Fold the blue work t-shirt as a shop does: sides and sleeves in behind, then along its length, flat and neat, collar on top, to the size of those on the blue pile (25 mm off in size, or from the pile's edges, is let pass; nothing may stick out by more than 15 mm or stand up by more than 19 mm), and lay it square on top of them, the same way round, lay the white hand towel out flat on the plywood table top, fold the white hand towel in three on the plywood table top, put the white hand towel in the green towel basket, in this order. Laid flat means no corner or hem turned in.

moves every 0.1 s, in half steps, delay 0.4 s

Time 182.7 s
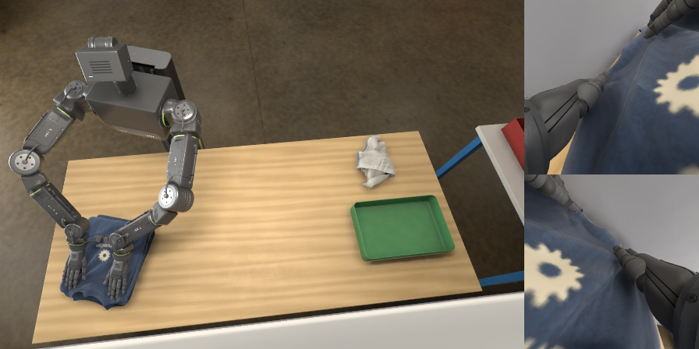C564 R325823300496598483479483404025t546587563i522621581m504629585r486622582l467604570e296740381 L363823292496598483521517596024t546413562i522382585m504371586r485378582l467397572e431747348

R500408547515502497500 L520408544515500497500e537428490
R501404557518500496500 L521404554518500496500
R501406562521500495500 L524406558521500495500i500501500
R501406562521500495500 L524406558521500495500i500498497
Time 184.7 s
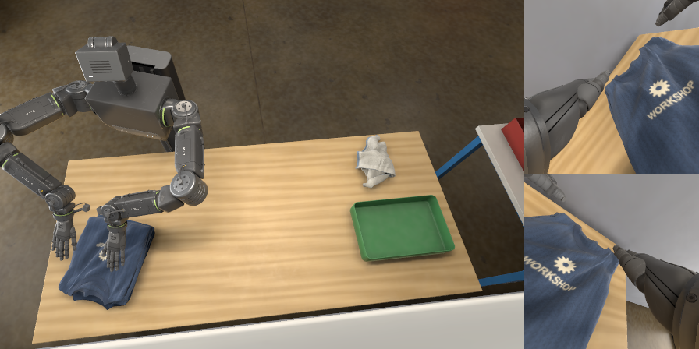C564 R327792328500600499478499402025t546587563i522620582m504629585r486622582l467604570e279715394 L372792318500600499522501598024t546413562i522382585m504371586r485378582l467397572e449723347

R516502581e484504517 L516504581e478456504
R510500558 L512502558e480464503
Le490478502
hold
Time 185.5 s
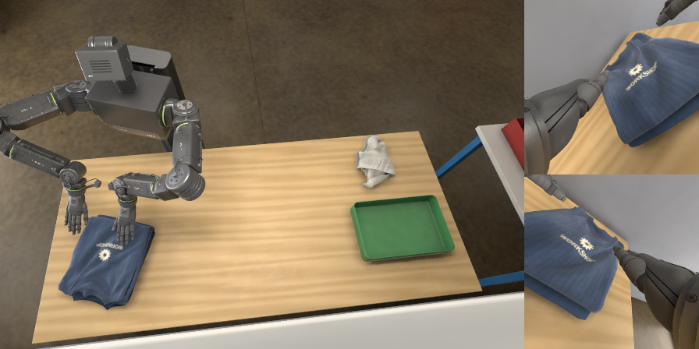C564 R331793349500600500478500402025t546587563i522620582m504629585r486622582l467604570e274715400 L375793339500600500522500598024t546413562i522382585m504371586r485378582l467397572e447714348

R506546501481500506500 L494546503479500505500
R511566501474500507500 L491564504472500506500
R512570499469500506500e518570471 L491570504469500506500i500501500e454562489
R512570499468500505500e522574471 L490570506468500508500i500498497e429538494
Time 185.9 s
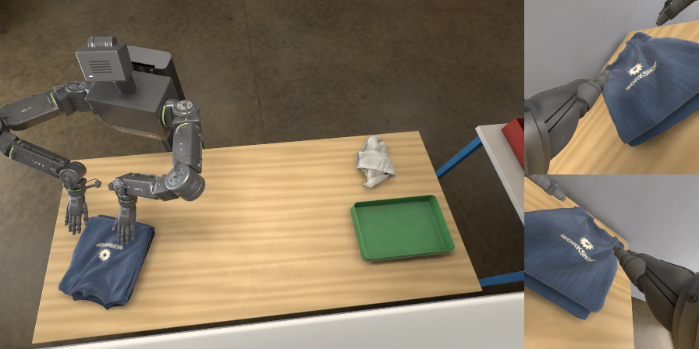C564 R331794349500600499478499402025t546587563i522620582m504629585r486622582l467604570e274716400 L375794339500600499522501598024t546413562i522382585m504371586r485378582l467397572e446715347

R512570502469500506500 L492570507471500507500i500497496e397512502
R509566505478500504500e516578488 L494566506478500507500e405506504
R506562506e505576503 L498560504e436520505
R502560505e499574515 L500558504e467538503
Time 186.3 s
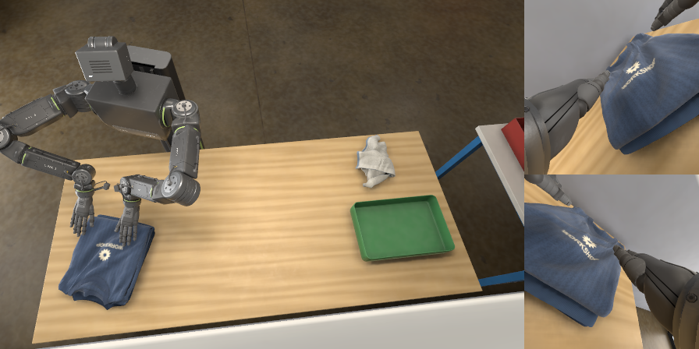C564 R333805348496598483478482404025t546587563i522620582m504629585r486622582l467604570e277727395 L374805339497598482522518596023t546413562i522383586m504371586r485378582l467397572e438724346

R502558505e496570520 L504556505i500501500e482546504
R503554506e498564521 L503554506i500498497e487544502
R502546508e498558521 L504546509e490540506
R502534508e498546521 L502534508e492530502
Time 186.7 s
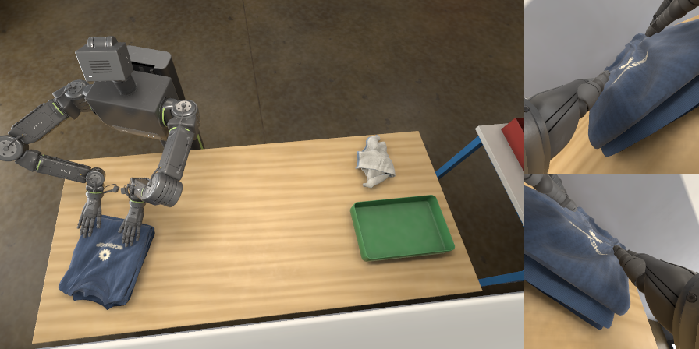C564 R333817348494596473479473406025t546587563i522620582m504629585r486622582l467604570e278740395 L373817339494596473521528594024t546413562i522382584m504371586r485378582l467397572e426727346

R501522507e497534519 L502522508
hold
Li500500499
Li501497495
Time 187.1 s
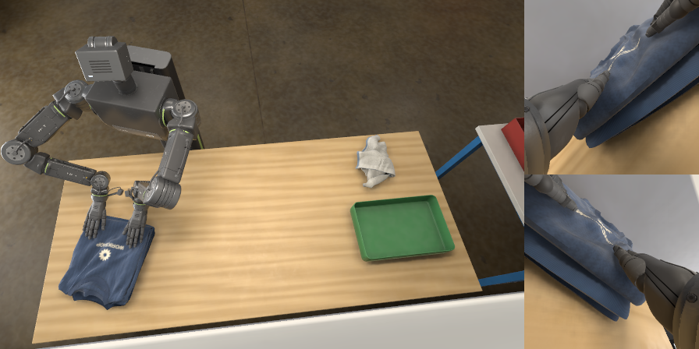C564 R334824349494596473479473406025t546587563i522620582m504629585r486622582l467604570e278750398 L373824340494596473521528594024t546413562i522382585m504371586r485378582l467397572e424734347

R502500501 Li501499498
Li501496493
Li501499497
Li501496493
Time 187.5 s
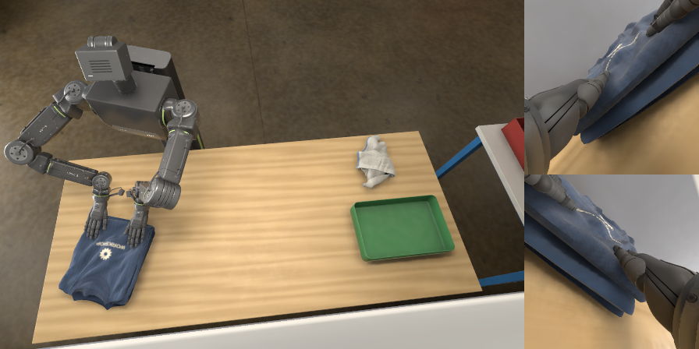C564 R334826349494596473479473406025t546587563i522621581m504629585r486622582l467604570e278752400 L373826340494596473521528594024t546413562i522381583m504371585r485378581l467397572e423735347

Li501498495
Li500498494
R503500499 Li500500499
Li500501502
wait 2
R501498503
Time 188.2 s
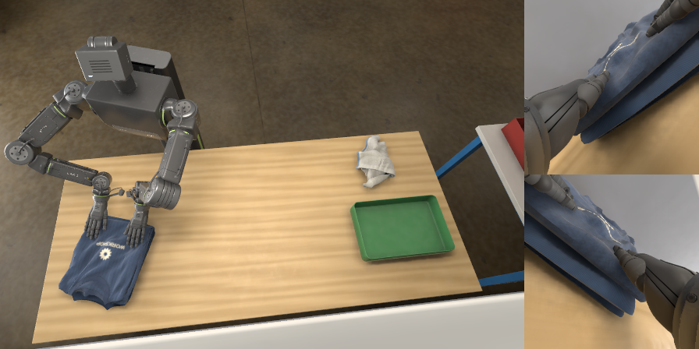C564 R334826349494596473479473406025t546587563i522621581m504629585r486622582l467604570e278752400 L373826340494596473521528594025t546413562i523379579m504371585r485378581l467397572e423735347

R501494503 L501494503m500501501
R502468505504500500500 L503470504503500499500
R504440509507500499500 L504442509508500498500
R507424524510500498500e478454507 L511426522511500497500e526436498
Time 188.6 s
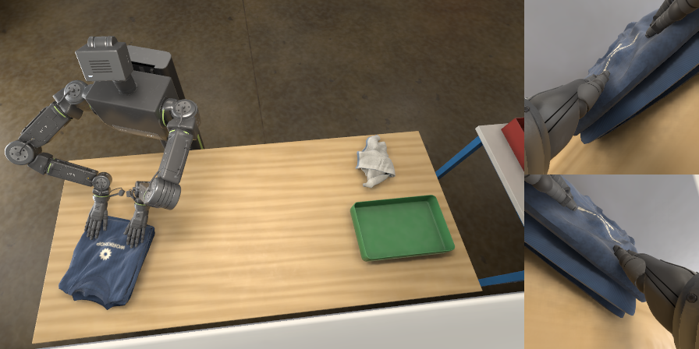C564 R334826349494596473479473406025t546587563i522621581m504629585r486622582l467604570e278752399 L373826340494596473521528594025t546413562i523380581m504371585r485378581l467397572e424735347

R512424541511498497500e482444500 L519424537513500498500m500500499e514424499
R516428551511498497500e504400466 L524428549513500498500e504420505
R513434552513500498500e523374449 L526434550511500497500m500499499e502426508
R505452537e526394455 L521454538508500498500m500499500e503448506
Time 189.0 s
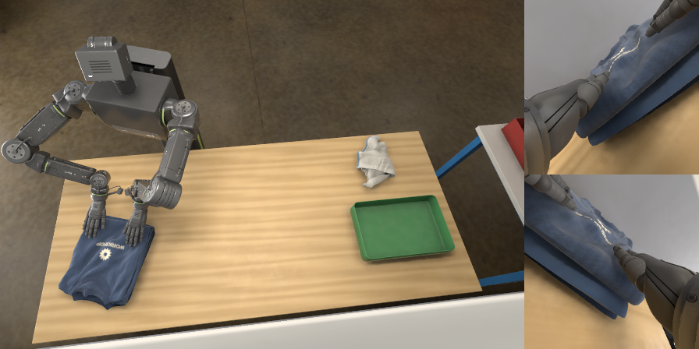C564 R334819350495597476478476405025t546587563i522621581m504629585r486622582l467604570e276748400 L374819342495597476521524595024t546413562i523380581m504372586r485378581l467397572e426729346

Re518438475 Le503472504
R500492509
hold
hold
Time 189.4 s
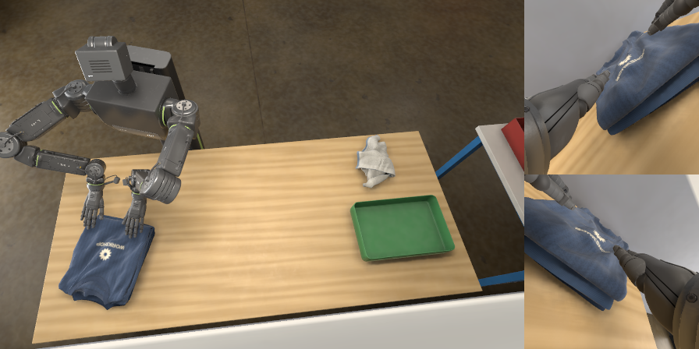C564 R336808358497598482479482404025t546587563i522621582m504629585r486622582l467604570e277732395 L377808349496598482522518596025t546413562i523380581m504371585r485378581l467397572e427717347

hold
R504516509503500499500 L504516509503500499500
R508534515507500499500 L508534515507500499500
R509550521510500498500 L509550521510500498500e509548491
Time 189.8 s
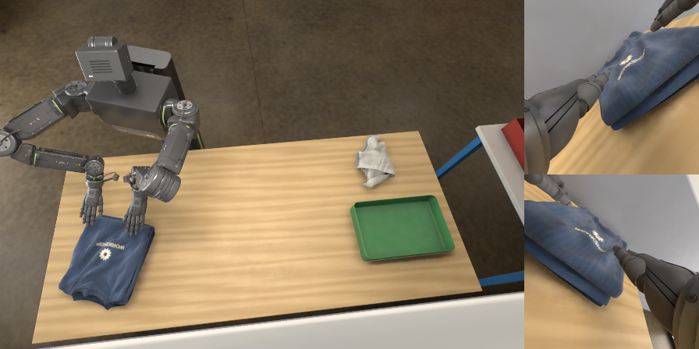C564 R336807359496599483478483404025t546587563i522621582m504629585r486622582l467604570e278729394 L378807350497599483522517596025t546413562i523380581m504371586r485378581l467397572e427716347

R508554523511500497500 L510554524510500498500e516558491
R508556523508500498500 L509556521508500498500e507560495
R508554520 L508556520e493552496
R505546516 L505548516e482536500
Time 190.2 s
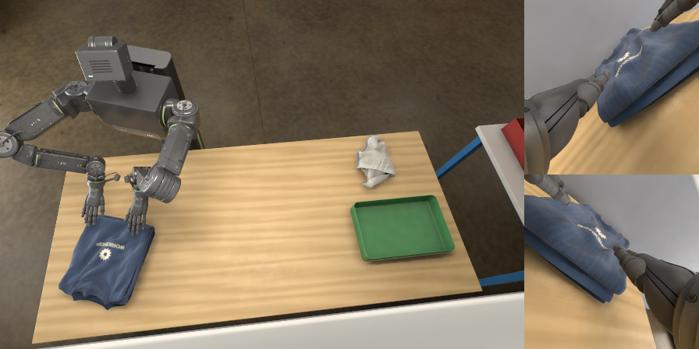C564 R337811361497599486478486403025t546587563i522621582m504629585r486622582l467604570e279732393 L379811352497599486522514597025t546413562i523380581m504371586r485378581l467397572e427720347

R502536513e504524497 L502536513e481526501
R502522510e500524504 L502520508e487514502
Re497514505
hold
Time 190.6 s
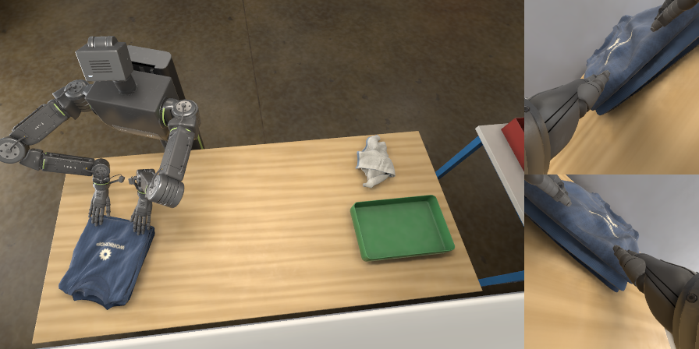C564 R338821364498599490478490403025t546587563i522621582m504629585r486622582l467604570e281738392 L380821355498599490522510597025t546413562i523380581m504371586r485378581l467397572e427729346

Rr499500500
Rr499500499 Li499500500m500501501
Rm499499501
Rm499499502r500500499 Lm500502501
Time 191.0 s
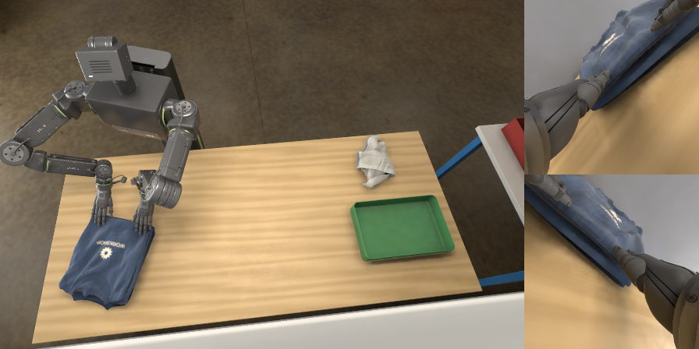C564 R338823365498599490478490403025t546587563i522621581m504629585r485622582l467604570e281741392 L380823356498599490522510597025t546413562i523380581m504370585r485378581l467397572e425731346

Rm500499501r500500499
Rm500499501r500500498 L502500501
Rr500500498
Rm500499500r500500497 Lm500501501
Rm500499500r499504492
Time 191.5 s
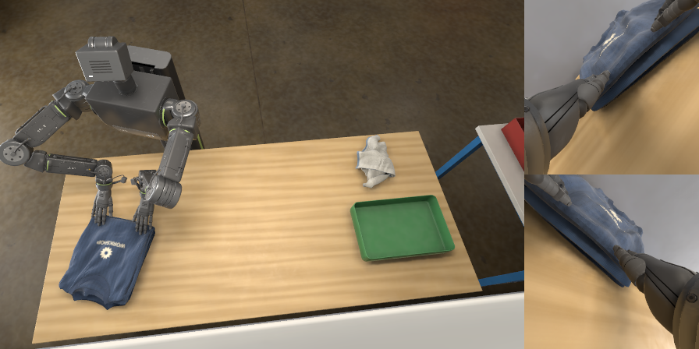C564 R338823365498599490478490403025t546587563i522621581m503629585r485621584l467604570e281741393 L380823356498599490522510597025t546413562i522380581m504371586r485378581l467397572e425730346

Rm500500499r500502496 L499500502m500501502
Rm500500499r500502499
Rm500504493r500501501 Lm500500501
Rm500504492r500499502 L502500501
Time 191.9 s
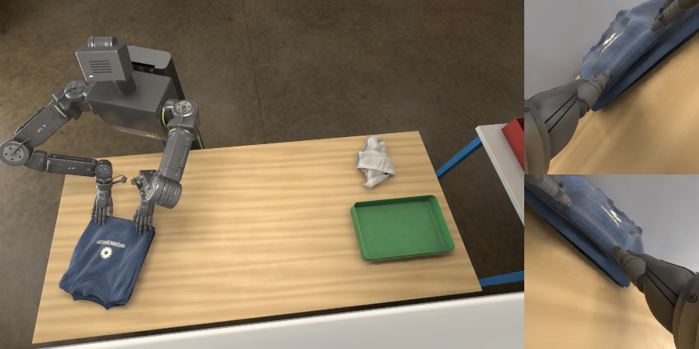C564 R338823365498599490478490403024t546587563i522621581m504626589r485620582l467604570e281741392 L380823356498599490522510597025t546413562i522380581m504372585r485378581l467397572e425731346

R500490500m500504492 L502490501
R501466498 L502466501
R497438489502500501500m500500501 L498440490502500501500e516442499
R491420466504500500500m500502500 L493420467504500500500e538424500
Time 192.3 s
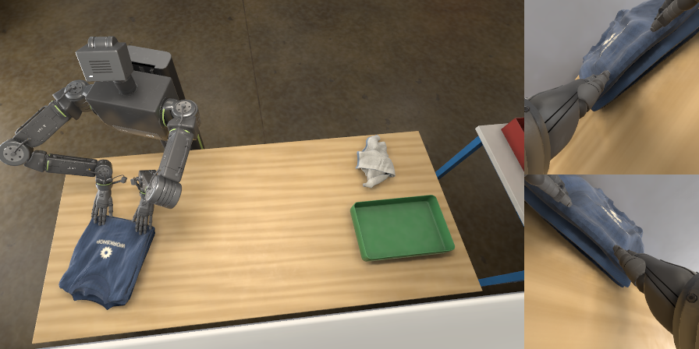C564 R338823365498599490478490403024t546587563i522621581m504627588r485623580l467604570e281741392 L380823356498599490522510597025t546413562i522380581m504371586r485378581l467397572e425731346

R484410441508500498500m500501501 L485412442507500499500m500500499e553414503
R478408427511500497500m500498503 L481408424510500498500e564418507
R479404421511500497500 L480406419513500498500e559422513
R477404420511500497500 L480404419513500498500
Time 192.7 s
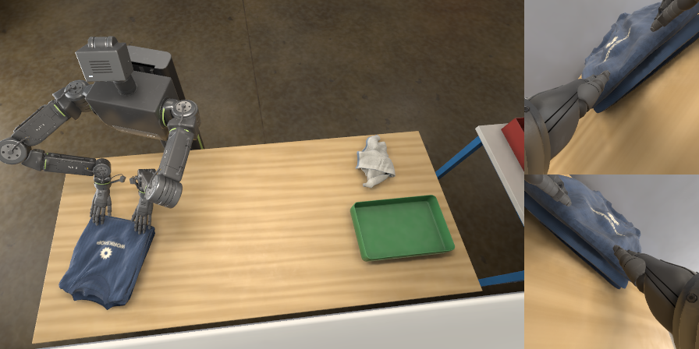C564 R337816363498600491478491403026t546587563i522621581m504631583r485622582l467604570e279735394 L379816354498600491522509597025t546413562i522380581m504372586r485378581l467397572e428723346

R480414431510500498500 L483414430510500498500e542448515
R488442455 L488442455
hold
R500490496
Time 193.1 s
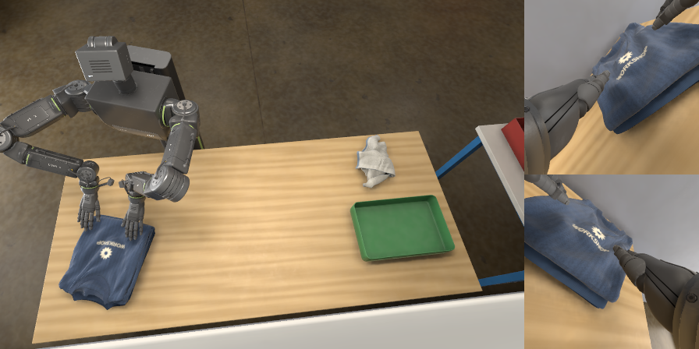C564 R334802352499600497478497403025t546587563i522621582m504629585r485622582l467604570e276720397 L376802343500600496522504598025t546413562i522380581m504372586r485378581l467397572e438710348

hold
hold
R503518490493492501500 L496518498494508503500
R507536479486484501500 L490536493488516505500e499546488
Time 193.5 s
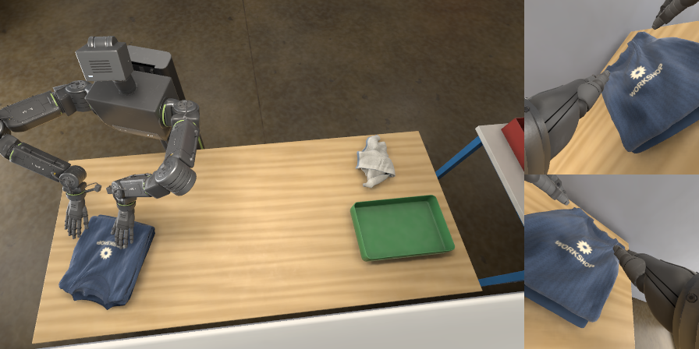C564 R332793345500600500478500402025t546587563i522621582m504629586r485622582l467604570e276715398 L374793335500600500522500598025t546413562i522380581m504372585r485378581l467397572e441706349

R510552469481478501500e497562494 L486550488483522507500e511570483
R511554467479476500500 L484554487480522508500e506576485
R509554466478476502500 L484554487480522508500e511578488
R511554467477476501500 L484554487480524508500e514580491
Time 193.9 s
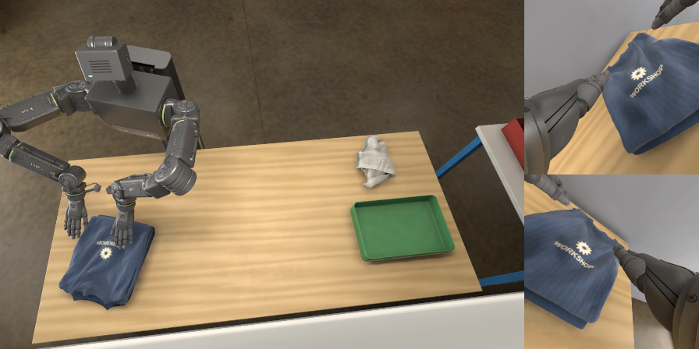C564 R332794344500600498480498402025t546587563i522621582m504629586r485622582l467604570e276717397 L374795335499600498524502597025t546413562i522380581m504372585r485378581l467397572e441708348

R511554467477476501500 L483554489480524508500e519590494
R510556469479478500500 L486554488480524508500
R506556476482482500500 L490556490484518509500e525588504
R503556486487488500500 L495556493487512507500e525588509
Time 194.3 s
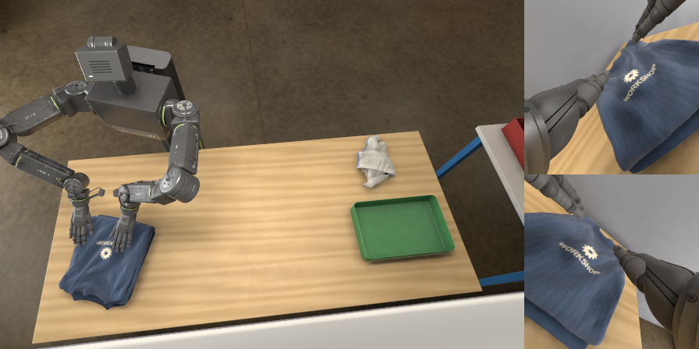C564 R333803337500599487494487401025t546587563i522621582m504629586r485622582l467604570e276727396 L371804332495599488536513592025t546413562i522380581m504372585r485378581l467397572e443721346

R501556494488492501500 L498556495490508506500
R500554496491494500500 L501554494491506504500
R498552495494496499500 L501552494
R498548492 L499548493496502503500
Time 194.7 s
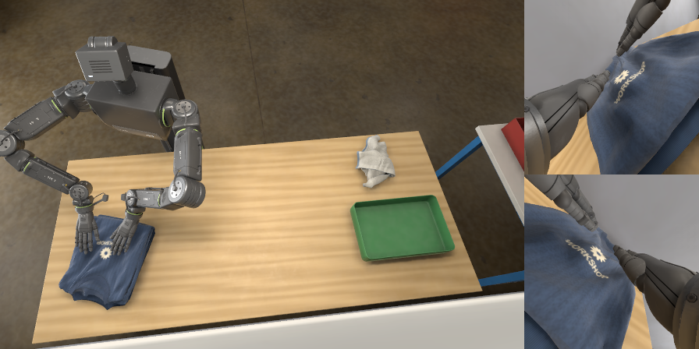C564 R335813332502597476506476403025t546587563i522621582m504629586r485622582l467604570e277736396 L368813330489597479547524585025t546413562i522380581m504372585r485378581l467397572e446735346

R498540492 L498538492
R499528493e514520491 L499528493
Re508508493 L500516496
R501506498 Li501500500
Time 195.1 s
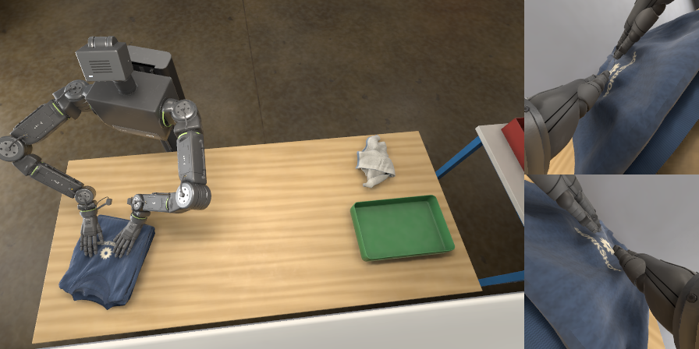C564 R335822330503596472509472405025t546587563i522621582m504629586r485622582l467604570e278744396 L368822328486596475549528582025t546413562i522380581m504372585r485378581l467397572e447745348

hold
hold
R499500502500500500500
Li500500501
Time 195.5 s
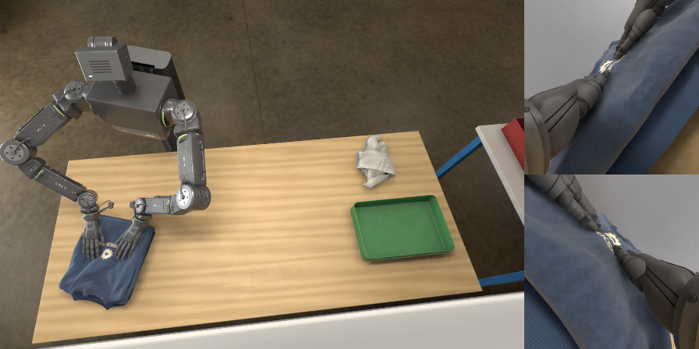C564 R334827329503596471509471405025t546587563i522621581m504629586r485622582l467604570e279746395 L367827327485596475549529582025t546413562i522379581m504371585r485378581l467397572e446748348

hold
hold
hold
hold
hold
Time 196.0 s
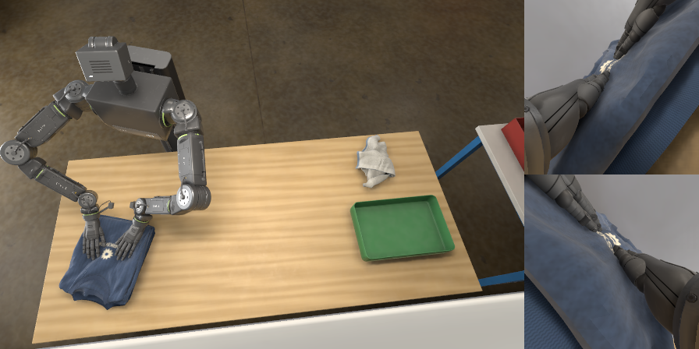C564 R334827329503596471509471405025t546587563i522621581m504629586r485622582l467604570e279746395 L367827327485596475549529582025t546413562i523379581m504371585r485378581l467397572e446748348

hold
Li499501500
hold
Li500500499
hold
Rm499500500
hold
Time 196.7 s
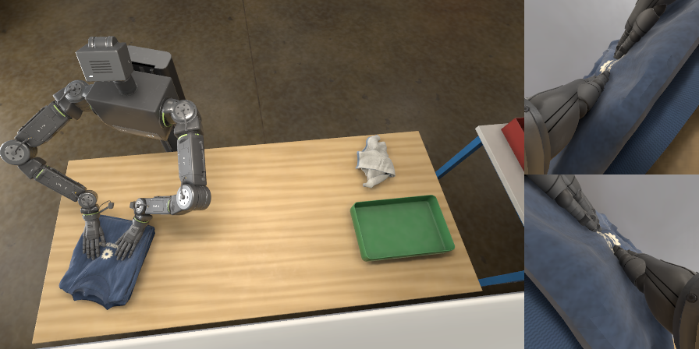C564 R334827329503596471509471405025t546587563i522621581m504629586r485622582l467604570e279746395 L367827327485596475549529582025t546413562i522380581m504371585r485378581l467397572e446748348

Li500500501
hold
R502488501502502501500 L500488500503498499500
R502460496504504500500 L499460497505494498500
R499440488509510500500e501446485 L498440487508490498500
R493444474511516501500m501500500 L496444469509484496500
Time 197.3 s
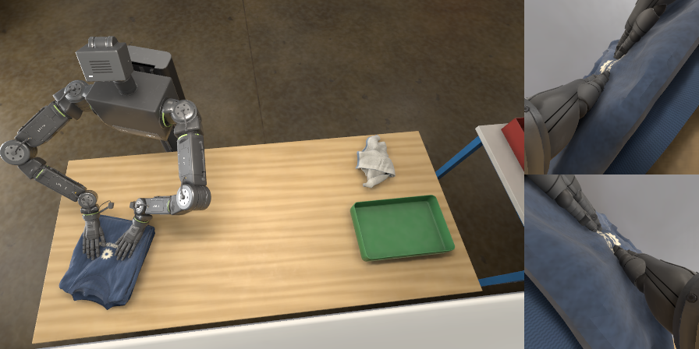C564 R334827329503596471509471405025t546587563i522621581m503629585r485622582l467604570e279746395 L367827327485596475549529582025t546413562i523379581m504371585r485378581l467397572e446748348

R489458465511520501500 L496458452509480496500
R485472456509522500500 L496472439509478496500
R486476454510524498500 L495478436509476496500
R484478453509524500500 L496478435509476496500e469482495
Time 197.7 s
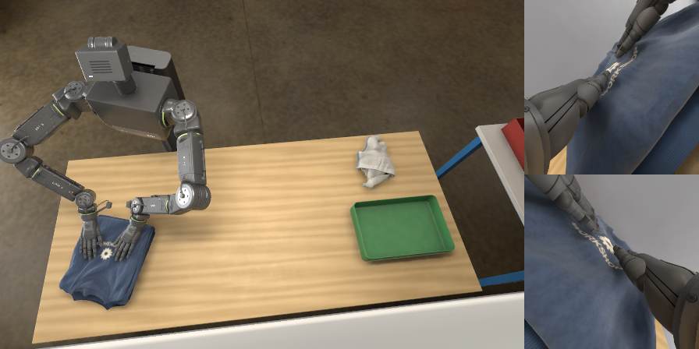C564 R334820327502597475504475403025t546587563i522621581m503629585r485622582l467604570e279740394 L367820325488597478545525586025t546413562i522379581m504371585r485378581l467397572e447742347

R484490453509524500500 L496488439509476496500e462488496
R487516452509524500500 L495516441509476496500e455506499
R490540454510520498500 L493540449508480498500e453526502
R491548461507514499500 L495548459505486498500
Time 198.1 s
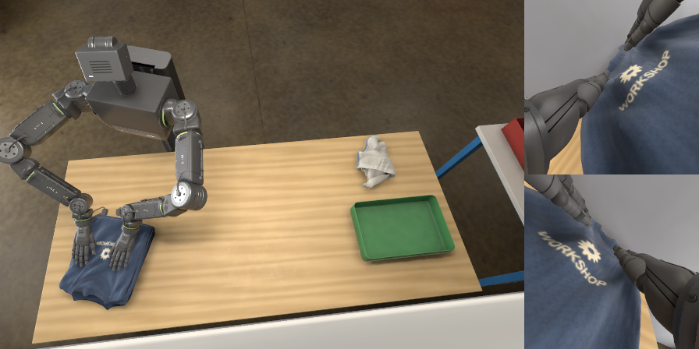C564 R331815318498598481489481402025t546587563i522621581m504629585r485622582l467604570e283736390 L366816313494598483532518593025t546413562i522379581m504371585r485378581l467397572e443739346

R491538470 L498540470
R492524477 L500524475
R492512480 L501510476
R494504481e517504489 L499502477
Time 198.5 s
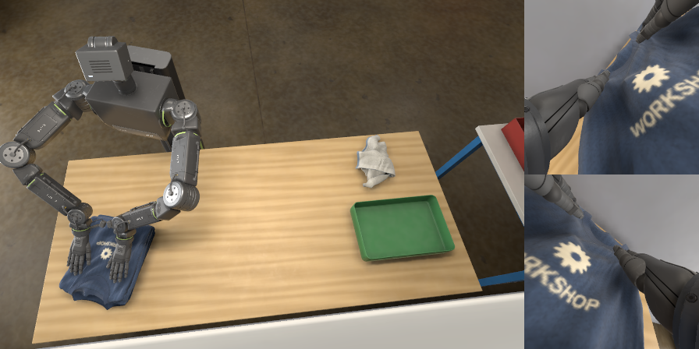C564 R329821312497599487479486403025t546587563i522621581m504629585r485622582l467604570e289738385 L365821305497599487522514597025t546413562i522379581m504371585r485378581l467397572e436741346

R494500481 L499500477
R492498480 L501500478
R492498480m499500500 L501500478
R493498483 L501500478
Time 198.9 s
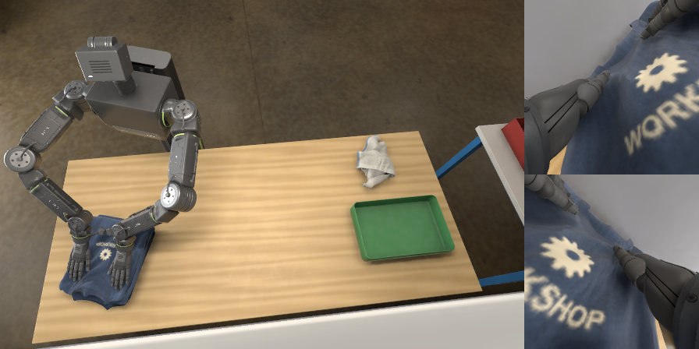C564 R327824308497599487478486403025t546587563i522621581m504629585r485622582l467604570e292740383 L365824300497599487521513597025t546413562i522379581m504371585r485378581l467397572e434744347

R494500486 L500498479
hold
hold
R500498500m500499501
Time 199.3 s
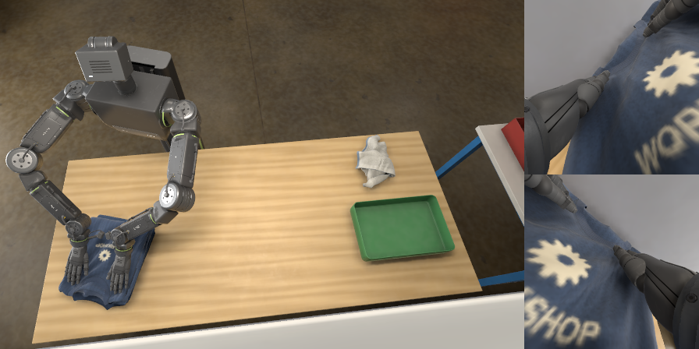C564 R326824304497599487478486403025t546587563i522621581m504629585r485622582l467604570e294740382 L365824296497599487522513597025t546413562i522379581m504371585r485378581l467397572e433744347

hold
Lm500500501
hold
hold
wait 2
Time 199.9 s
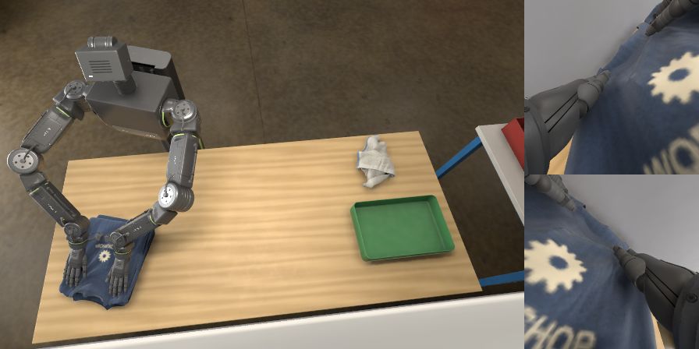C564 R325824303497599486478486403025t546587563i522621581m503628586r485622582l467604570e294740382 L365824294497599487522514597025t546413562i522379581m504371585r485378581l467397572e432744347

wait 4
Rm501500500
hold
Rm500501500 Lm500500499
hold
hold
hold
R498500492m500500499 L498502490
R496502482 L497502480
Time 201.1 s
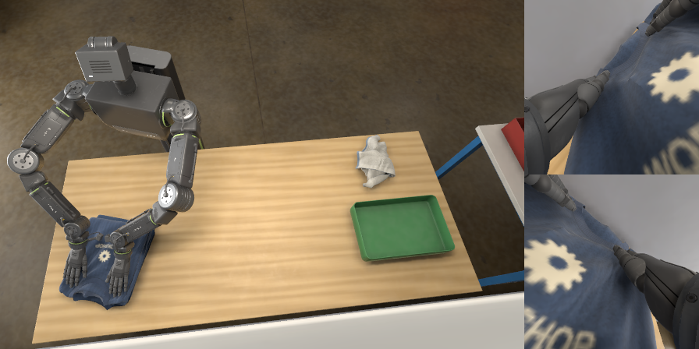C564 R325824303497599486478486403025t546587563i522621581m504630585r485622582l467604570e294740382 L365824294497599487522514597025t546413562i522379581m504371586r485378581l467397572e432744347

R496504473m500499500 L494504472
R494504472m500499501 L495502470
R494504472 L494502472m499500501
R493502474m500499501 L493500474e478520507
R494494472m500500501 L493494474m500500501
